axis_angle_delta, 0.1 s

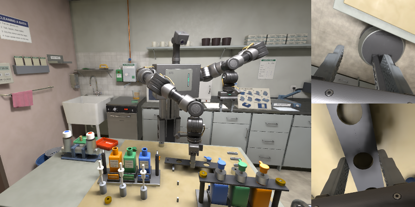R 607 -81 56, 0 0 -100, -92 38 0, 47. L 399 237 261, 0 0 -100, -18 -98 0, 60. Base. Camera 1252 -407 553, -95 19 -25, 20 98 0

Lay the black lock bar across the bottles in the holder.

right position: -0.9 -3.1 2.9; rotation: -0.01 0.01 1.00 1.0; gripper: 3.7
left position: -0.1 -0.1 0.0
base: 0.0 0.0 0.0
